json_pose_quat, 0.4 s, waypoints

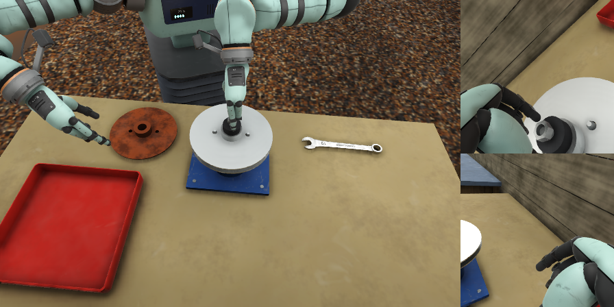R 540 -291 236, -12 52 -85, 98 21 0, 43, tips 12 1 104, 13 78 105, 5 37 62. L 548 -21 193, 0 0 -100, -98 20 0, 33, tips 13 -8 105, 13 -71 106, 5 -36 62. Base. Camera 926 -161 638, -52 20 -83, 31 95 3
{"right": {"position": [0.540, -0.291, 0.236], "rotation": [0.217, -0.602, -0.749, -0.173], "gripper": 0.043, "thumb": [0.012, 0.001, 0.104], "index": [0.013, 0.078, 0.105], "middle": [0.005, 0.037, 0.062]}, "left": {"position": [0.548, -0.021, 0.193], "rotation": [0.000, -0.631, 0.776, -0.001], "gripper": 0.033, "thumb": [0.013, -0.008, 0.105], "index": [0.013, -0.071, 0.106], "middle": [0.005, -0.036, 0.062]}, "base": [0.000, 0.000, 0.000]}

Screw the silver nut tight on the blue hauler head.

{"right": {"gripper": 0.044}, "left": {"position": [0.527, -0.023, 0.192], "rotation": [-0.002, -0.631, 0.776, -0.002], "gripper": 0.034}}
